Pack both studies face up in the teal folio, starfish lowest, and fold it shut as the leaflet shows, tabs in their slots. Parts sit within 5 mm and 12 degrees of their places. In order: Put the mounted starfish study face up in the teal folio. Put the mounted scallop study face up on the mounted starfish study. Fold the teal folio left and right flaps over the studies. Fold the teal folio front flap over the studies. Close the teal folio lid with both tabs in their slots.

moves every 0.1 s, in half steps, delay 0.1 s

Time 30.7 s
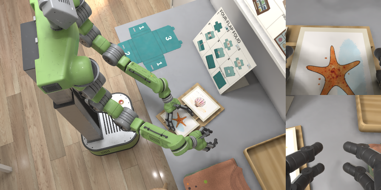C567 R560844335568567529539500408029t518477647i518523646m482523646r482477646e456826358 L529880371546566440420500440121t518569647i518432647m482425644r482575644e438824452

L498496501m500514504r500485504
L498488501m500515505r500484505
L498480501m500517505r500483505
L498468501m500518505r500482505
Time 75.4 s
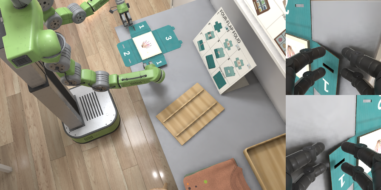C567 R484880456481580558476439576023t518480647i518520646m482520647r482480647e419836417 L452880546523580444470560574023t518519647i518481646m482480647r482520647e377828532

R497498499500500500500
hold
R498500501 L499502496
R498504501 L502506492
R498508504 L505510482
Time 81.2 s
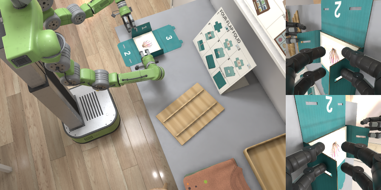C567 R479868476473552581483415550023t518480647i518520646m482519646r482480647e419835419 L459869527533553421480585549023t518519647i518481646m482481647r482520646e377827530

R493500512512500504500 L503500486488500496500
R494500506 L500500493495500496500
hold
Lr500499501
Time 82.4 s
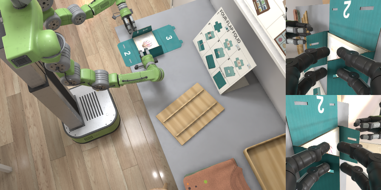C567 R477868478472546584485411544008t518488647i518513646m482518647r482487647e418836419 L461868524534547418482588543008t518512646i518488646m482483647r482513647e378828530

R495494503493500497500t500514493i500480490m500476490r500520490 L500494493507500503500t500485493i500521490m500526489r500478489
R495494503489500498500t500509496i500487494m500484494r500514494 L500496493511500505500t500491497i500512495m500515494r500488495
R496498505482500495500t500503499i500496498m500493498r500503499 L500498493517500508500t500498500i500503500m500506499r500499500
R496500508476500492500t500498501i500503501m500501501r500496502 L500498493524500511500t500505502i500493503m500496502r500508503
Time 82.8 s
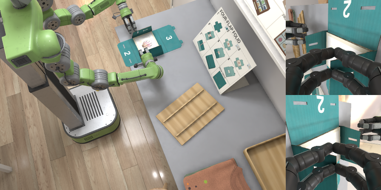C567 R477867479473552581483414549000t518494644i518505643m482508644r482496643e417836420 L461867522533552421480585548000t518506645i518495643m482493644r482504643e377828528

R494500509469500489500t500495502i500507503m500504502r500493503 L501500490529500512500m500495502r500508503
R495502511467500491500m500504502r500494503 L502502489532500512500i500495502r500506502
R495502511466500489500i500503502m500502502 L502502489532500512500m500497501r500502501
R495502511466500489500t500500501 L502502489531500513500i500500501m500500501
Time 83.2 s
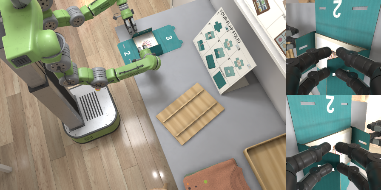C567 R476868481477569568478428566006t518489646i518511646m482513647r482490646e416835422 L461868521528570434473571565006t518511646i518489646m482487647r482511646e377827525

R493506512466500489500m500498500 L503506486532500515500
R494510513467500491500m500495499 L504510485532500515500m500503500
R494514513467502491500m500493498 L504514485532500512500m500506498
R494518513466502489500m500490497 L504516488532500512500m500509497
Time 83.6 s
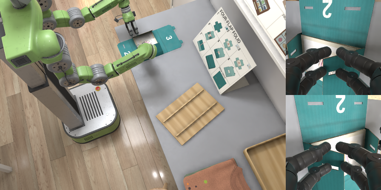C567 R476869483483585550473447580006t518489647i518511647m482520649r482489647e415833426 L462869519520585451467553578006t518511646i518489647m482481649r482511646e378826521

R494522513469500489500m500486496 L504520488531500513500m500512496
R495522511472500490500m500482495 L504522488528500513500m500516495
R497520507477502494500m500480494 L502520492521500510500m500519494
R498514504485502496500m500481493 L499514496512498507500m500519494
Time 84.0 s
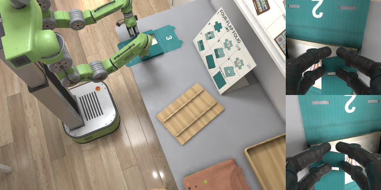C567 R475873486490594532470466589006t518489647i518511647m482516649r482489647e415833431 L463873516513594469465533587006t518511646i518489647m482483648r482511646e381825517

Rm500486494 L499504498507498503500m500514495
R497500499497500499500m500491496
Rm500494497 Lr500499500
Rr500501500 Lm500505498
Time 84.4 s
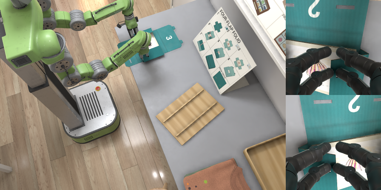C567 R475874486491596528470471591006t518489647i518511647m482506645r482488647e414833433 L463874516512596473463529588006t518511646i518489647m482494645r482512646e381825516

R499500498503500501500t500497500i500502500m500499498r500499500 L497502499498500501500m500504498
R500492493513496506500t500492500i500508500m500506499r500492500 L499504498494500499500m500503498
R503484486526494509500t500487500i500513500m500515500r500485500e509506482 L499508498489500495500m500502498
R505478482531494511500t500484500i500516500m500523501r500479500 L501514497480500492500m500502499
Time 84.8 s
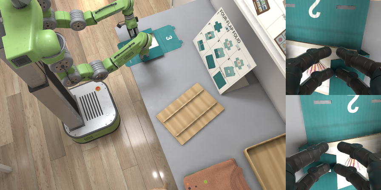C567 R475873485488594533469465588016t518484647i518516647m482509644r482484647e415833432 L463875516512595471464531588006t518511646i518489647m482493645r482511646e381825516

R507480478532498512500t500483500i500518500m500529501r500481500 L501520494473500489500m500498501
R508482473532500512500t500483500i500518500m500524501r500483500 L501520494471502488500m500495502r500500501
R509486467532500512500t500483500i500518500m500519501r500485500 L499522496471500488500m500495502
R512488463527500508500t500485500i500516500m500513501r500486500 L499516498476500489500
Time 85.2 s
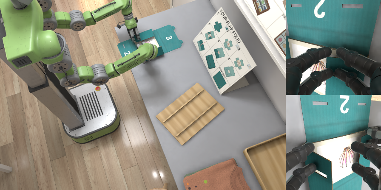C567 R476869481480582553471443577059t518462647i518537647m482540646r482461647e416833427 L464878515518587454467549581006t518511646i518489647m482492645r482509646e379829518

R516490466522500507500 L498510501483500492500r500502501
R526492478
R543492496 Lr500504501
R559494513m500501500 Lr500505501
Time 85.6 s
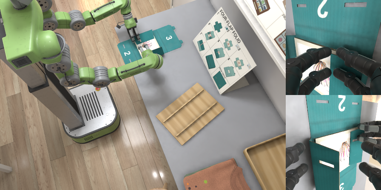C567 R481867476477574563474433569083t518450647i518549647m482549647r482450647e419833423 L464880515522581446470559575006t518511646i518489647m482490646r482508646e378830520

R568496527 Lr500505501
R572494532 Lr500506501
R568492534 L497502499r500507502
R551492540496502498500
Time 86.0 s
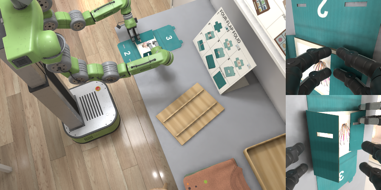C567 R495866481476574563474433569084t518450647i518550647m482550647r482450647e433827426 L464880515523581446470559575006t518511646i518489647m482490646r482508646e378830520

R531494549492502496500 Lr500508502
R507496553486502493500 Lr500508502
R492498553479500490500 Lr500508502
R486500550475500488500 Lr500509502
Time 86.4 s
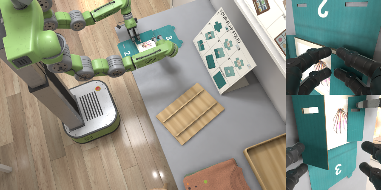C567 R501866490478579558473438574084t518450647i518550647m482550647r482450647e440821432 L464880514523581446470558575006t518511646i518489647m482490646r482509646e378830520

R483506550472502487500 Lr500509502
R482514548469502489500 Lr500509503
R482518545468500488500
R483522543465500487500
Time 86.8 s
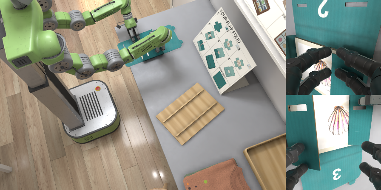C567 R498868500485590540469457585084t518450647i518550647m482550647r482450647e438820440 L464879515523581446470558575006t518511646i518489647m482490646r482510646e378830520

R485524539464500486500
R486526536467500486500
R487528531469500487500
R488528525471500488500r500501500
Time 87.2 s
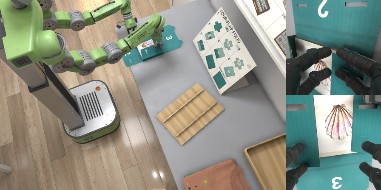C567 R495874507493598517466481592084t518450647i518550647m482550647r482449647e436817451 L464879515523581446470558575006t518511646i518489647m482490646r482510647e378830520

R491528518476500489500
R493526512483500492500
R496524505489500495500 Lr500509502
R500518500r500501500
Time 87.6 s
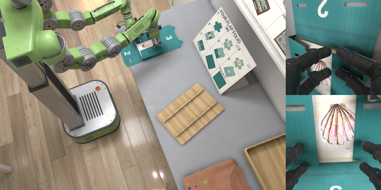C567 R494879510500600502465498594084t518450647i518550647m482550647r482450647e435815459 L464879515523581446470558575006t518511646i518489647m482490646r482510647e378830520

R499516498
R499510498500500500500r500501500
R498510497
R498510497
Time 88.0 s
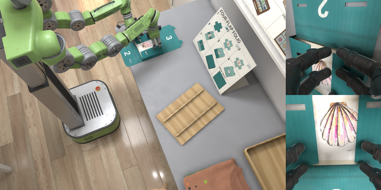C567 R494882510500600500465501594084t519450647i518550647m482550647r482450646e435814460 L464879515523581446470559575006t518511646i518489647m482490646r482511647e378830520

hold
hold
Rt500500499 L496500498t500502500i500497499m500497500r500510502
L496490498t500507500i500493499m500492500r500516501
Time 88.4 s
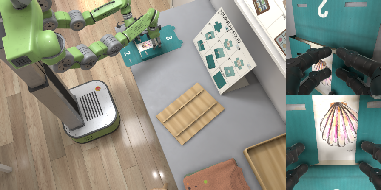C567 R494882510501600499466501594084t519450647i518550647m482550647r482450646e435814460 L464879515523581446470559575006t518511646i518489647m482490646r482512647e378830520

L496476498i500493500r500516501
L491464497497500502500
Rt500500501 L462472489487502506500r500501499
L427490481478506510500r500493499
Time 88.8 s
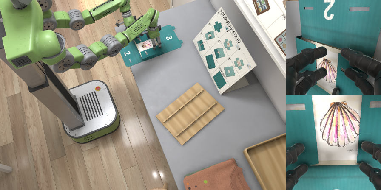C567 R494882510501600499466501594084t519450646i518550647m482550647r482450646e435814460 L463874514522580445469559574019t518518646i518482646m482482646r482527648e378829520

Rr500500501 L404504475471508514500r500492499
L397508472468508514500r500494499
L395510472467508515500
L396514473468508517500
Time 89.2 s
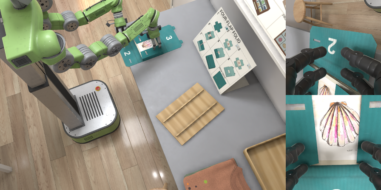C567 R494882510501600499466501594084t519450647i518550647m482550647r482450646e435814460 L443874509513569429467570563020t518518646i518482647m482482646r482519647e368829518

L418522478473502513500r500499500
Rr500500501 L443534483482494509500
L471546493489486505500
L494552499497480502500
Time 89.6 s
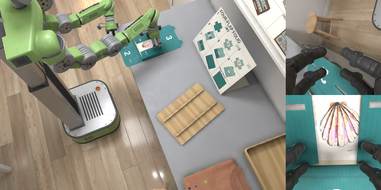C567 R494882510501600499466501594084t519450647i518550647m482550647r482450646e435814460 L428879505510558419460577550020t518518646i518482647m482482646r482518646e359829515

R498510497 L512542504500482500500
Rt499501500 L521524506500488500500
L524500508504492502500
L525480505507492503500
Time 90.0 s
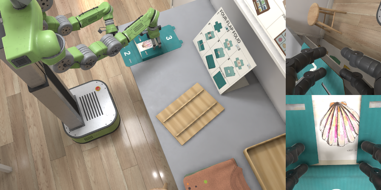C567 R494882510501600499466501594084t518450647i518550647m482550647r482450647e435814460 L431886506518557420455577544020t518518646i518482647m482482646r482518646e357833514

L521454503512494507500
Ri500501499 L517436501514494507500
L521430503516494506500
Rt501500500 L528432506516496502500
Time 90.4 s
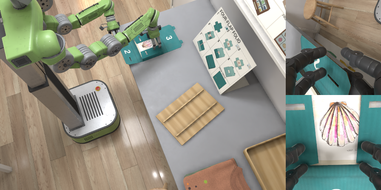C567 R494882510501600499466501594083t518450647i518550646m482550647r482450647e435814460 L435877507519564426449571549020t518518646i518482647m482482646r482519647e358830514

L538436511515496497500
L544442512514496493500r500497499
Ri500501501 L552450516515496490500
Rr500501501 L557458517516496487500r500496499
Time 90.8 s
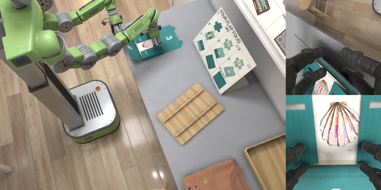C567 R494882510501600499466501594084t518450647i518550646m482550647r482450647e435814460 L443865510523571434449567555020t518518646i518482647m482482646r482520647e360826515

L561472519513494487500
L564484520509494484500r500495499
L558500519505504482500
L553514518501514480500
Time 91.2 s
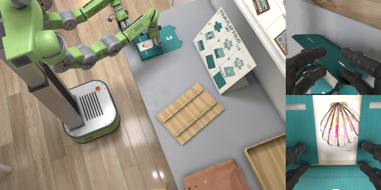C567 R494882510501600499465501594084t519450647i518551647m482550647r482450647e435814460 L456860514532574440454567558020t518518646i518482647m482482646r482518647e367825518

L546532508499516484500
L540544495498514487500
L527552479500510493500r500501500
L516554470499504496500
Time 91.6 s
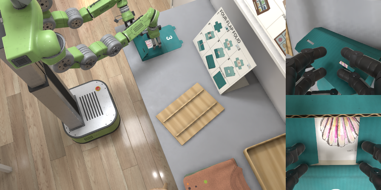C567 R494882510501600499465501594084t519450647i518550647m482550647r482450647e435814460 L465867515532570436468572562020t518518646i518482647m482482646r482514645e375827521

L498546468499500498500r500504501
L484534469r500506502
L482528481497500499500r500507502
Rr500501500 L489524488
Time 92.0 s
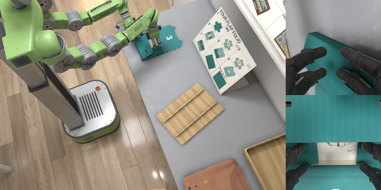C567 R494882510501600499465501594084t519450647i518550647m482550647r482450647e435814460 L465875510532569435470572562020t518518646i518482647m482482646r482513645e374830520

Ri500499500 L494520494r500508502
L495514496r500509502
L497512495r500511503
L497512495r500513503
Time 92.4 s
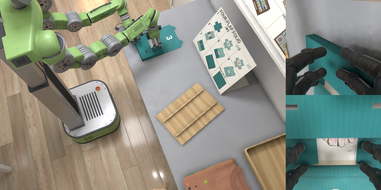C567 R494882510501600499465501594084t519450647i518550647m482550647r482450646e435814460 L464877509533569435471573562020t518518646i518482647m482482646r482512645e373832519

Lr500514504
Lr500515504
R497508495t500503500i500497500m500497500r500504501 Lr500517504
R497502495t500508500i500492500m500491500r500509500 Lr500518504
R498492497t500512500i500488500m500488500r500512500 Lr500519504
R501476497502504503500i500488500m500488500r500512500 Lr500520504
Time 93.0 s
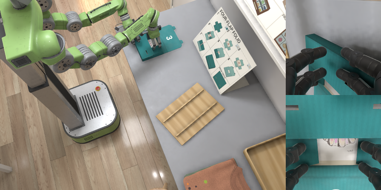C567 R494882510501600499465501594078t519454647i518547647m482546647r482452647e435814460 L464877509533569435471573562020t518518646i518482647m482482646r482512645e373832519

R506460498504512502500t500506500i500488500m500488500r500512500 Lr500520504
R514464496507530507500t500508500i500488500m500488500r500512500 Lr500521504
R523474492511548512500t500511500i500488500m500488500r500512500 Lr500522504
R531484489513562516500t500512500i500489500m500494500r500511500 Lr500522504
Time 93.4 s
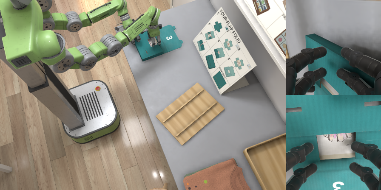C567 R495876510499600502475498597052t519465647i518532647m482532647r482467647e437812459 L464877509533569435471573562020t518518646i518482647m482482646r482514646e373832519

R534488489514568514500t500505500i500495500m500495500r500505500 Lr500523504
R534488489514570514500t500505500i500496500m500496500r500504500 Lr500523504
R534488489516568516500t500506499i500492498m500492498r500507498 Lr500524503
R532488491516568516500t500514495i500480493m500480493r500520493 L495514496497500502500r500524503
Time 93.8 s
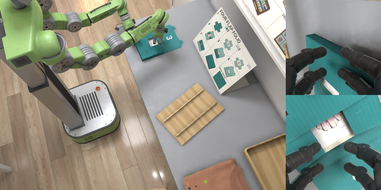C567 R502873508492599514521488597032t519475647i518523647m482524647r482477647e443806456 L464876509533569435471573562020t518518646i518482647m482482646r482515647e373832519

R534490489514570514500t500502499i500497499m500497499r500503499 Lr500524503
R532490491514570514500t500496501i500507502m500506502r500494502 Lr500524503
R532490491516570516500t500494503
R532490491514568514500r500494502 Lr500524502
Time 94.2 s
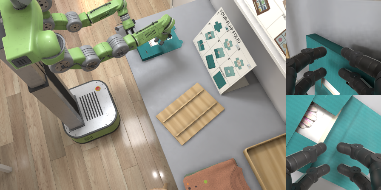C567 R509871506491596528566484573018t519481645i518515645m482516645r482484645e447804451 L464876509533569436471573562020t518518646i518482647m482482646r482516647e373832519

R532494491516568513500m500502501
R534496497518568509500 Lr500524502
R533500499519568507500 Lr500525503
R534504504518570502500
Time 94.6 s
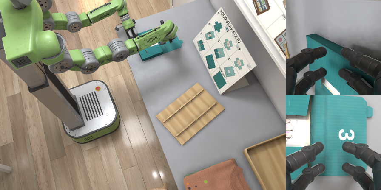C567 R516869505500591542594486531026t519479647i518521646m482521647r482479646e447806446 L465876509533569436471573562020t518518646i518482647m482482646r482517646e373832519

R535508506519570499500
R537510509521570498500
R537510512519570497500
R537512512520570494500
